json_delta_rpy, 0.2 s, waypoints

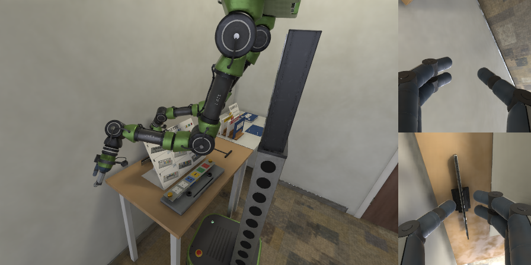R 585 -43 896, -12 10 -99, -97 21 14, 24, tips 0 -21 146, 12 20 146, -12 20 147. L 533 454 1005, 47 17 -87, -64 74 -20, 34, tips 0 26 146, 12 -25 147, -12 -25 146. Base. Camera -80 851 1568, 34 -82 -46, -91 -41 6

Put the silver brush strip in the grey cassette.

{"right": {"position": {"x": 3.1, "y": -0.3, "z": -19.9}, "rotation": {"roll": 0.0, "pitch": -0.2, "yaw": 1.3}, "thumb": {"thumb_x": 0.0, "thumb_y": -0.2, "thumb_z": 0.1}, "index": {"index_x": 0.0, "index_y": -0.4, "index_z": -0.1}, "middle": {"middle_x": 0.0, "middle_y": -0.2, "middle_z": 0.1}}, "left": {"position": {"x": -0.2, "y": -0.3, "z": 0.2}, "rotation": {"roll": 0.4, "pitch": -0.1, "yaw": -0.3}, "grip": 0.28, "thumb": {"thumb_x": 0.0, "thumb_y": 0.6, "thumb_z": -0.5}, "index": {"index_x": 0.0, "index_y": 0.8, "index_z": -0.1}, "middle": {"middle_x": 0.0, "middle_y": 0.5, "middle_z": -0.1}}, "base": {"forward": 0.5, "left": 0.2, "turn_left": 0.0}}
